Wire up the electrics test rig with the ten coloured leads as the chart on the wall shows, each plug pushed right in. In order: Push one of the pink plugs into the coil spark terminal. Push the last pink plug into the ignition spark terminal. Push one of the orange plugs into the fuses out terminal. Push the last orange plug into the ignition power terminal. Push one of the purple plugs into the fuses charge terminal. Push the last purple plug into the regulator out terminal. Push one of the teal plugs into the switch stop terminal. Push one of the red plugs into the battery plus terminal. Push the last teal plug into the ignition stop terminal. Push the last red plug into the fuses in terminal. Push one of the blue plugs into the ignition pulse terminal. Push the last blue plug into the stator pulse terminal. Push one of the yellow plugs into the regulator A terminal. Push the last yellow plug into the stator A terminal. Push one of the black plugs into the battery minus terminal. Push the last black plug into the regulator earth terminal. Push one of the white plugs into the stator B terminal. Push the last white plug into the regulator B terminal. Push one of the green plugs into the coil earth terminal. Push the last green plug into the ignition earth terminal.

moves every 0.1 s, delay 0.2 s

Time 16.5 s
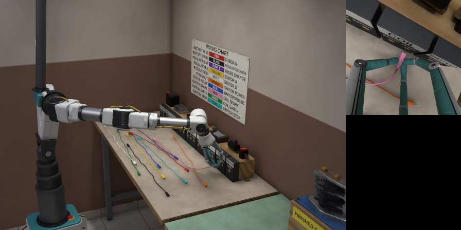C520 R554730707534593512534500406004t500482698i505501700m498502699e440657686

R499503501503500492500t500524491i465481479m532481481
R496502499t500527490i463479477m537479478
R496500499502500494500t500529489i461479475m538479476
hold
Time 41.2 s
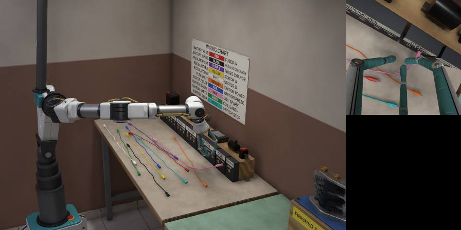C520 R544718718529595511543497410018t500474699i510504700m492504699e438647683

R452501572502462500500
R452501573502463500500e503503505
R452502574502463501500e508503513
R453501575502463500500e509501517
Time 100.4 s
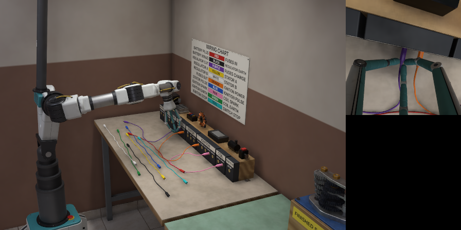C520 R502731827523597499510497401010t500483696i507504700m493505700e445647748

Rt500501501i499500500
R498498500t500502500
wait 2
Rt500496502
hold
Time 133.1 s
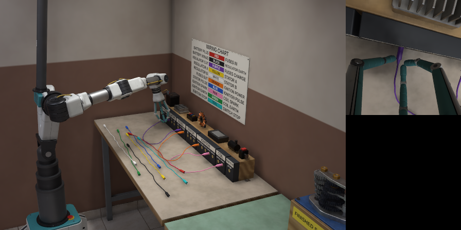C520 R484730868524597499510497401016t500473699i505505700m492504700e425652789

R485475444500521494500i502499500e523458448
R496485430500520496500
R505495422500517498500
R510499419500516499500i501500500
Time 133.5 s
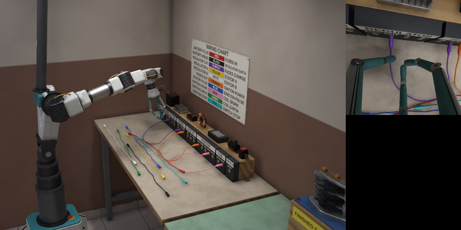C520 R479720858529595495495497400016t500473699i506505700m492504700e431637776

R512501419500515500500
R512501420500515500500
R513501420499515500500e510489438
R513501420499515500500
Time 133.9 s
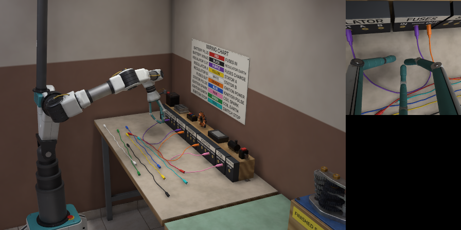C520 R481719832530595491477498403016t500473699i507504700m492504700e439629754

R512500420499515499500
R512501420499515499500e506507435
R513501420499515499500
R514501420500515499500
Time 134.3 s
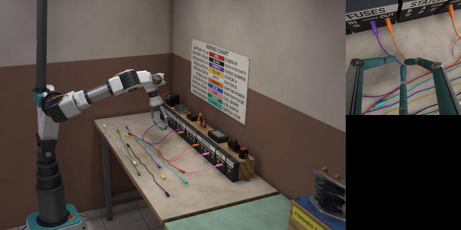C520 R486720806529595486461498408017t500473699i507505700m492504700e442625734

R514501420500515499500e497515434
R513501420499515499500e495520436
R513501420499515500500e492520439
R513502420499515500500
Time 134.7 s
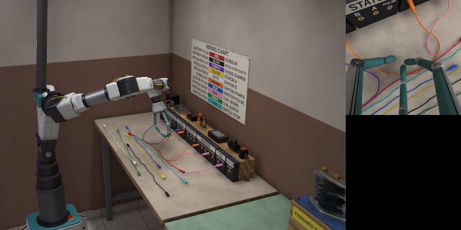C520 R491721780528594482446499416017t500473699i507505700m492504700e442628712

R513501421499515499500e486522443
R513503420499515499500e484523446
R514504420499515499500e482521450
R514506420499514499500
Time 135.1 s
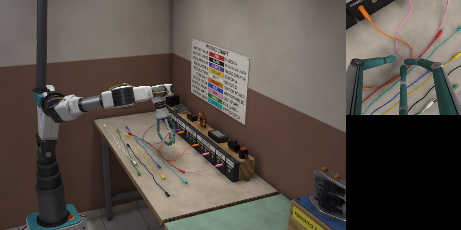C520 R495721753524594477433499426017t500473699i507505700m492504700e438634692

R513506421499514499500
R513508421499514499500e480524460
R514509422499515499500e481524465
R513509424499514499500
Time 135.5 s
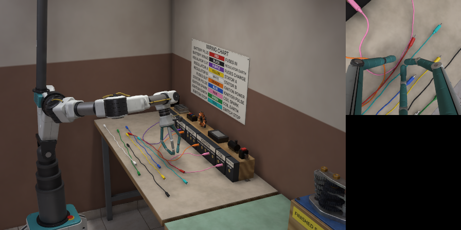C520 R500723727521594473422500437017t500473699i507505700m492504700e432640676

R511507435499512499500
R508504449498509499500
R505502468499506499500
hold
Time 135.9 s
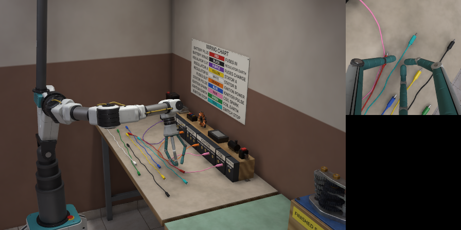C520 R504727703517594470413500450017t500473699i507505700m492504700e426647665

hold
hold
hold
hold
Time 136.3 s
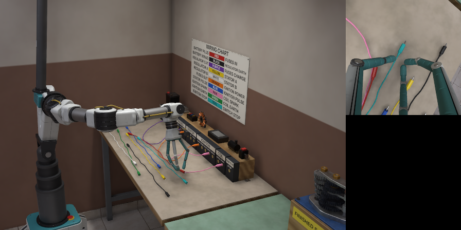C520 R506728694516593468411500455017t500473699i507505700m492504700e424649662

hold
hold
R499498502
hold
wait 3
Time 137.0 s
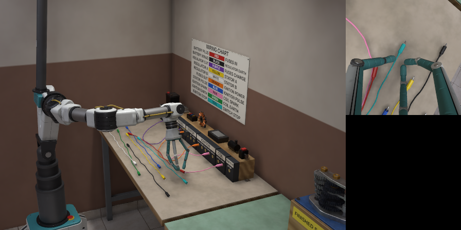C520 R506728695516593468411500455017t500473699i507505700m492504700e424649662

R503507494
R508517487
R512528481
R513532481
R509530486
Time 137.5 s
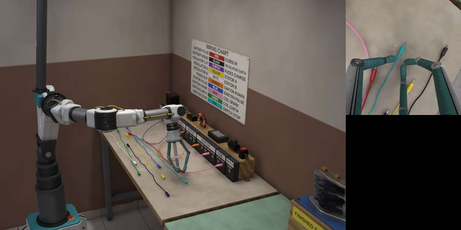C520 R507731692516593468411500455017t500473699i507505700m492504700e424650663

R505524493
R501515497
hold
Rm497501501
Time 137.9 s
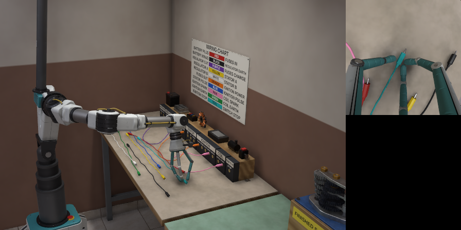C520 R511741688516593468411500455016t500473699i507505700m493504700e425652663

Rm494501502
R499501500m491502503
Rm489503503
Rt500505500i495497500m502498501
Rm502498501
Rt500505500i495497500
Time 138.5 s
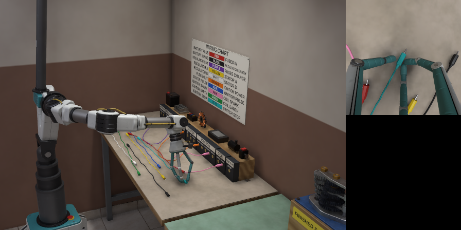C520 R511741688517593468411500455015t500473699i507504700m495504698e425653663

Rt500505500m501498501
hold
Rt500504499i491496496m504497498
Rt500513495i479489490m515490492
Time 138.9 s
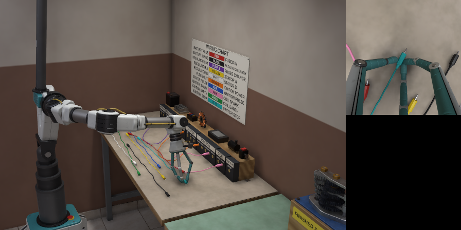C520 R511741688517593468411501455008t500479700i506503701m497503699e425653663

Rt500522491i468483482m526484485
R498494500t500525491i465481480m530482483
R498481500t500523492
R502469500499494500500
R507461499499485500500t500516495i474486486m521487489
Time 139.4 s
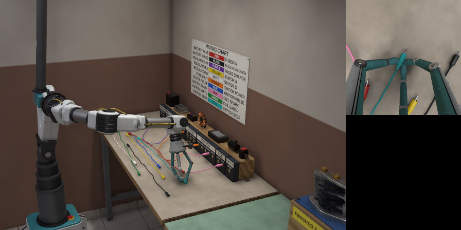C520 R511741688516593468411500455004t500482698i505501700m498502698e425653663

R514464498499475500500t500515496i475487487m520488490e494494493
R520471496500468500500e492497493
R524478496500463500500e492500493
R526483495500460500500t500516495e493502493
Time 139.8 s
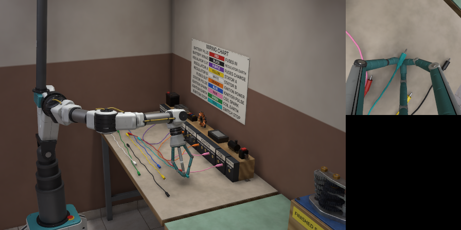C520 R513732688520593470417500444005t500482698i505501700m498502698e423651661

R528485495500459500500
R531486496500459499500
R534488496500459499500
R538491496500459499500
